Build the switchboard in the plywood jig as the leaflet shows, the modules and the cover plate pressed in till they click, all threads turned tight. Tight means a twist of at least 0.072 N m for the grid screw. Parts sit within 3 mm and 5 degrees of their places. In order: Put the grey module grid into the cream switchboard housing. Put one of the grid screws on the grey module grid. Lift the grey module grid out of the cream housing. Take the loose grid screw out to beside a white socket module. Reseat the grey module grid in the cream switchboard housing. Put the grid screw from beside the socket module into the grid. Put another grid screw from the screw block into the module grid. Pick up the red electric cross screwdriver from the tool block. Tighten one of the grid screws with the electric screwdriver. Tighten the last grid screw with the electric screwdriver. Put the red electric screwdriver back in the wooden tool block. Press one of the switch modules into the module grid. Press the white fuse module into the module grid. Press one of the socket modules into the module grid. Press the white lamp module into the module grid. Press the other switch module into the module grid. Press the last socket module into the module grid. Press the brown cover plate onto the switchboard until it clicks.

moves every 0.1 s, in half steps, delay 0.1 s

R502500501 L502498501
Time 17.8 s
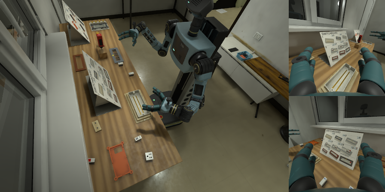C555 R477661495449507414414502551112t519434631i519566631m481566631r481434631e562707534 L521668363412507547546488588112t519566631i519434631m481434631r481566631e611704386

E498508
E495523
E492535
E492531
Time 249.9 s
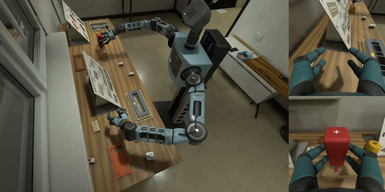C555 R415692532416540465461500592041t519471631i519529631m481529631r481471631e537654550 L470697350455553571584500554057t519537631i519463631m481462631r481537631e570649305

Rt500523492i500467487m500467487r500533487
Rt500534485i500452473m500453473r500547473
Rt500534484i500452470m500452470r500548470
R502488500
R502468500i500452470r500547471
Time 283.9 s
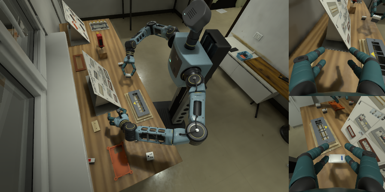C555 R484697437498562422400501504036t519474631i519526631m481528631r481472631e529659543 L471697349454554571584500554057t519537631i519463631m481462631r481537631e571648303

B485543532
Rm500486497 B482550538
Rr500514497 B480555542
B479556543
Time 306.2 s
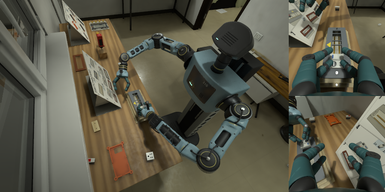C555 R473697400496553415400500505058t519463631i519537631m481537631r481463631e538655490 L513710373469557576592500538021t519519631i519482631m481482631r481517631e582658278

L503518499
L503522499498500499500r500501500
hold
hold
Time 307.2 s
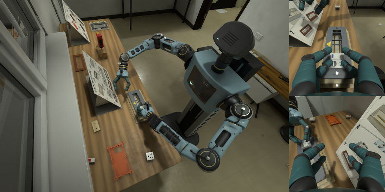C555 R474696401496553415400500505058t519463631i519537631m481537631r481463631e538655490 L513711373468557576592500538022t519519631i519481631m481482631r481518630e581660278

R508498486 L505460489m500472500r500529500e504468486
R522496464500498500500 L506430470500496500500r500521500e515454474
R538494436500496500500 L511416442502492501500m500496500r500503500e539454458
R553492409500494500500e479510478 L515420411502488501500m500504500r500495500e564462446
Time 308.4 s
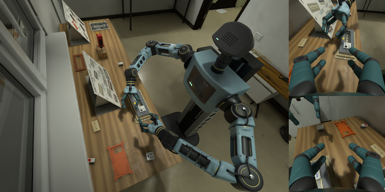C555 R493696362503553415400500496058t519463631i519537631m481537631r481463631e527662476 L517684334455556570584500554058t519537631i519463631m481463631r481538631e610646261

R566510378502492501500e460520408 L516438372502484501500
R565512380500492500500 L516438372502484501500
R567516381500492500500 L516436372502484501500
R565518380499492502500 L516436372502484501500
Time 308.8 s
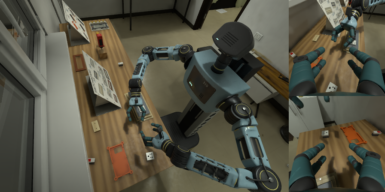C555 R504698341508554416400501491058t519463631i519537631m481537631r481463631e521666461 L519675313448555566578500562058t519537631i519463631m481463631r481537631e622643259

R565520380499492502500 L516436374502484501500
R565522380500492500500 L514438378502484501500
R564524382500494500500e502516382 L512446392499486502500
R564526384500494500500 L510456413499488502500
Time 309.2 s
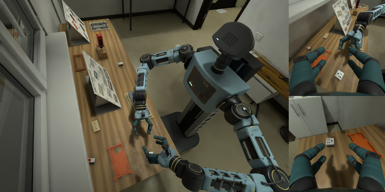C555 R514702321512554417401500486058t519463631i519537631m481537631r481463631e518671443 L521664292442554561573500569058t519537631i519463631m481463631r481537631e629641259

R563530385499494502500 L509470443
R561536391499494502500 L506482470500494500500
R550542412500494500500
R531552446
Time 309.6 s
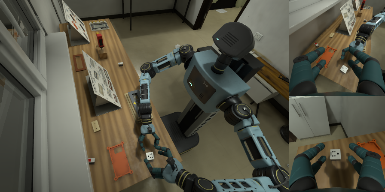C555 R524706302516554417402500482058t519463631i519537631m481537631r481463631e521673424 L522659280439553558569500573058t519537631i519463631m481463631r481537631e631640260

R514548476
R505532493
R502516501499502502500
hold
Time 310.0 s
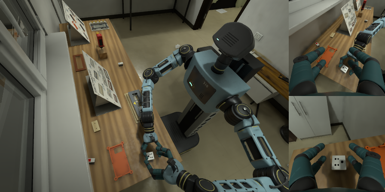C555 R528714294517554418402501480058t519463631i519537631m481537631r481463631e525676416 L522658280438553557568500573058t519537631i519463631m481463631r481537631e631640260

hold
hold
hold
hold
R500498504 L500498504
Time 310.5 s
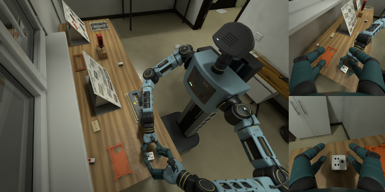C555 R528715294516554418402500481058t519463631i519537631m481537631r481463631e525677416 L522658280438553557568500573058t519537631i519463631m481463631r481537631e631640260

R500496506 L500498506
hold
hold
hold
R501498503
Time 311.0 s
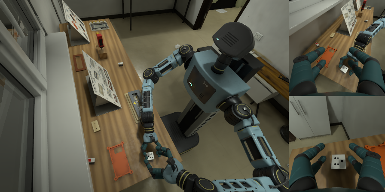C555 R528714295516554418402500481058t519463631i519537631m481537631r481463631e525677416 L522658280438553558568500573058t519537631i519463631m481463631r481537631e631640260

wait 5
R497516501
R494534500
R494544500
R496542500
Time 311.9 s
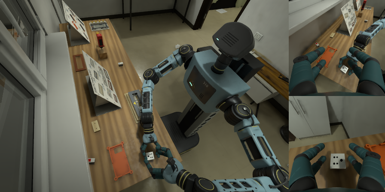C555 R527718294516554418402500481058t519463631i519537631m481537631r481463631e526677416 L522658280438553557568500573058t519537631i519463631m481463631r481537631e631640260

R499528502
hold
R501504503500500500500
hold
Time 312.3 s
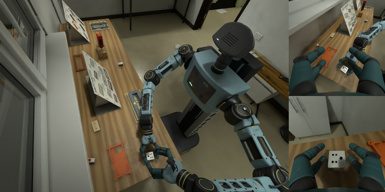C555 R527722294516554418402500481058t519463631i519537631m481537631r481463631e528680415 L522658280438553557568500573058t519537631i519463631m481463631r481537631e631640260

hold
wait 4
Rt500511500i500489500m500489500r500511500
Rt500509499i500487498m500487498r500513498
Rt500504500i500496500m500496500r500504500
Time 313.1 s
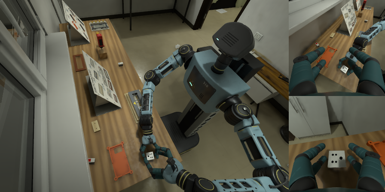C555 R527722294516554418402500481049t519468631i519533631m481533631r481467631e528680415 L522658280438553558568500573058t519537631i519463631m481463631r481537631e631640260

Rt500504500i500496500m500495500r500504500
Rt500513497i500481495m500479495r500520495
Rt500527490i500462483m500460483r500539483
Rt500531485i500455473m500452472r500548472
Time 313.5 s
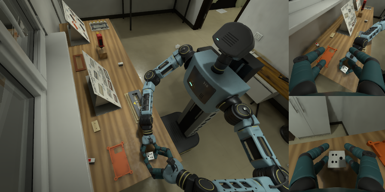C555 R527722294516554418402500481026t519478630i519520629m481528631r481472631e528680415 L522658280438553558568500573058t519537631i519463631m481463631r481537631e631640260

Rt500491503i500513504m500498500r500502500
R501490503e494490500
R501476503t500483506r500502500
R500454511r500504500
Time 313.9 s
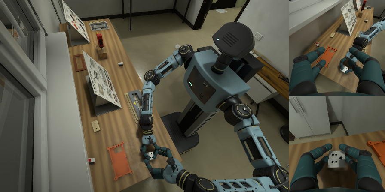C555 R527722294516554418402500481023t519478630i519518629m481529631r481471631e528679415 L522658280438553558568500573058t519537631i519463631m481463631r481537631e631640260

R499432523t500498501i500505501m500496500r500505500
R493424549498498499500m500495499
R486428581496498498500m500494499r500506499
R478438606496496498500r500507499e467480605
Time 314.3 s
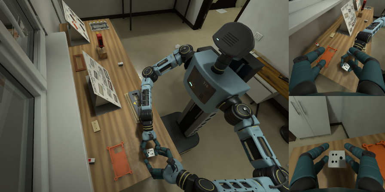C555 R526712299516554417402500481035t519474631i519526631m481529632r481471632e524676419 L522658280438553558568500573058t519537631i519463631m481463631r481537631e631640260

R473446621496494498500m500493499e473478617
R469450626498490499500
R467454627498488499500m500492499r500508499
R467460627500486500500m500492498r500508498
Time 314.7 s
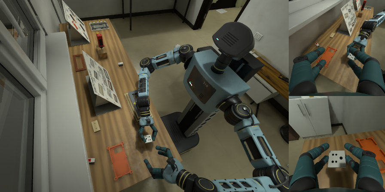C555 R521703318519552417402500478035t519474631i519526631m481529632r481471632e519672438 L522658280438553558568500573058t519537631i519463631m481463631r481537631e631640260

R468466630500486500500m500491498r500509498
R472474634500486500500
R476480635503486499500m500490498
R480486637503488499500r500510498
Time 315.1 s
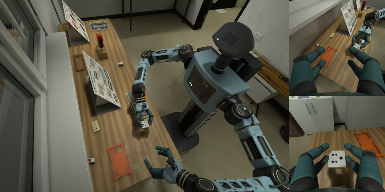C555 R516698339524552418404500471035t519474631i519526631m481529632r481472632e520669456 L522658280438553558568500573058t519537631i519463631m481463631r481537631e631640260

R480490637503490499500e538468600
R477494638500490500500m500489497r500511497e542464596
R475500637500492500500 Le499496497
R474508634500490500500m500488497
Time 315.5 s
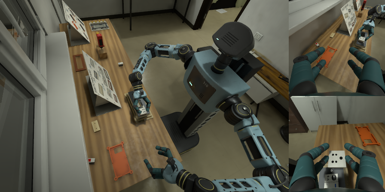C555 R512696361528553420406500467035t519474631i519526631m481528631r481472632e527664473 L522658280438553558568500573058t519537631i519463631m481463631r481537631e631640260

R478520630502490501500r500512497
R484534606502490501500m500488497
R490546570m500487497r500513497
R495544537501494498500
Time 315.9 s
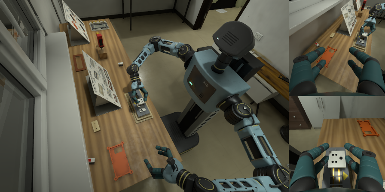C555 R509700381531554422407499462035t519474631i519526631m481528631r481472631e534658485 L522658280438553558568500573058t519537631i519463631m481463631r481537631e631640260

R498530516m500486497
Rr500514496
hold
Rm500485497r500515496
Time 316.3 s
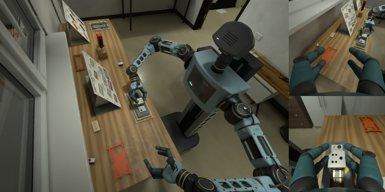C555 R509705384533554423408501461035t519474631i519526631m481528631r481472631e536659486 L522658280438554557568500573058t519537631i519463631m481463631r481537631e631640260

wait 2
Rm500484496r500515496
R503500499r500516496
Rm500483496
hold
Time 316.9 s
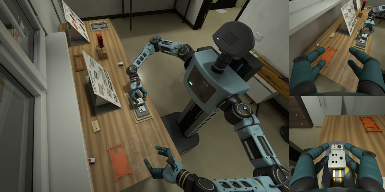C555 R509705384533554423408501461035t519474631i519526631m481528631r481472631e536659486 L522658280438554557568500573058t519537631i519463631m481463631r481537631e631640260

Rr500517496
Rm500482495
R502498501
Rm500481495r500518496
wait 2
Rm500481495r500519495
hold
